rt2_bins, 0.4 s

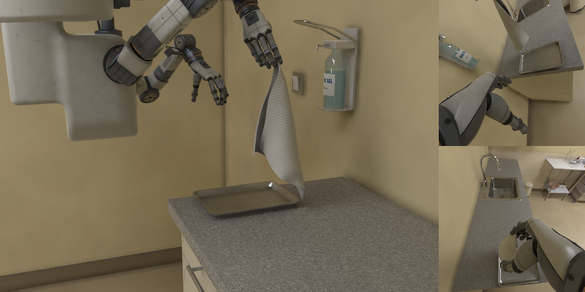R 462 -246 432, 49 -3 -87, -37 -91 -18, 65, tips 15 7 124, 21 87 125, 4 87 126, -12 88 122, -27 89 109. L 370 119 261, 1 0 -100, -52 85 -1, 96, tips 15 12 123, 21 -106 124, 4 -106 125, -13 -107 122, -28 -104 102. Camera -112 -1451 532, 31 92 -26, 95 -32 -1

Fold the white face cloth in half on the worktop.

0 130 130 130 129 127 123 81 128 128 128 128 128 128 128 127 128 128 128 128 128 128 128 128 128 128 128 128 128 0 128 128 128 128 128 128 128 128 128 128 128 128 128 128 128
